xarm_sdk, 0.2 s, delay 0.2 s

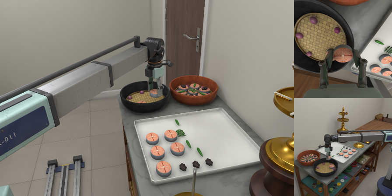R 692 -627 104, -1 0 -100, -90 -43 1, 56. Base. Camera -326 -384 647, 86 -17 -48, -21 -98 -3
arm.set_servo_cartesian([691.9, -627.2, 104.2, 179.6, 0.0, -64.6])
arm.set_gripper_position(500)
base.move(0.0, 0.0, 0.0)

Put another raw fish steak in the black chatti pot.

arm.set_servo_cartesian([717.1, -626.1, 102.8, 179.6, 0.0, -59.9])
arm.set_gripper_position(479)
base.move(-0.1, 0.0, 0.0)
